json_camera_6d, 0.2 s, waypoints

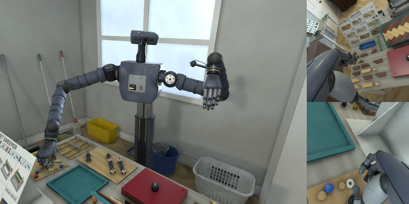R -575 359 1006, -6 95 31, 3 31 -95, 15, tips 17 26 107, 17 68 107, 7 43 74, -10 40 66, -22 39 60. L 248 4 852, -6 95 30, 27 -28 92, 96, tips 15 12 123, 21 -106 124, 4 -106 125, -13 -107 122, -28 -104 102. Base. Camera 718, 6 -95 -30
{"right": {"position": [-0.575, 0.359, 1.006], "rotation": [0.998, 0.044, 0.049, 0.033, 0.310, -0.950], "gripper": 0.015, "thumb": [0.017, 0.026, 0.107], "index": [0.017, 0.068, 0.107], "middle": [0.007, 0.043, 0.074], "ring": [-0.010, 0.040, 0.066], "little": [-0.022, 0.039, 0.060]}, "left": {"position": [0.248, 0.004, 0.852], "rotation": [-0.962, -0.136, 0.236, 0.266, -0.278, 0.923], "gripper": 0.096, "thumb": [0.015, 0.012, 0.123], "index": [0.021, -0.106, 0.124], "middle": [0.004, -0.106, 0.125], "ring": [-0.013, -0.107, 0.122], "little": [-0.028, -0.104, 0.102]}, "base": [0.000, 0.000, 0.000]}

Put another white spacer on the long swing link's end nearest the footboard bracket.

{"right": {"position": [-0.577, 0.362, 1.007], "rotation": [0.998, 0.044, 0.049, 0.034, 0.302, -0.953], "gripper": 0.015, "thumb": [0.017, 0.026, 0.107], "index": [0.017, 0.068, 0.107], "middle": [0.007, 0.043, 0.074], "ring": [-0.010, 0.040, 0.066], "little": [-0.021, 0.039, 0.060]}, "left": {"position": [0.249, 0.004, 0.852], "rotation": [-0.962, -0.136, 0.236, 0.266, -0.278, 0.923], "gripper": 0.096, "thumb": [0.015, 0.012, 0.123], "index": [0.021, -0.106, 0.124], "middle": [0.004, -0.106, 0.125], "ring": [-0.013, -0.107, 0.122], "little": [-0.028, -0.104, 0.102]}, "base": [0.000, 0.000, 0.000]}
